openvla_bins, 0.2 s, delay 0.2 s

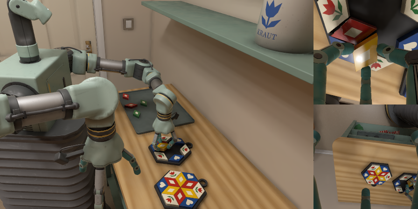R -124 191 581, -4 86 51, 2 -51 86, 142, tips 0 -82 147, 71 41 147, -71 41 147. L 26 184 1060, -3 86 51, 98 13 -16, 41, tips 0 28 147, 26 -15 147, -25 -14 146. Base. Camera 749, 4 -86 -51

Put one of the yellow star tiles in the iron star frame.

128 128 128 128 128 128 255 128 128 128 128 128 128 128 128 128 127 132 130 128 128 128 47 128 128 128 128 128 128 128 128 128 128 128 128
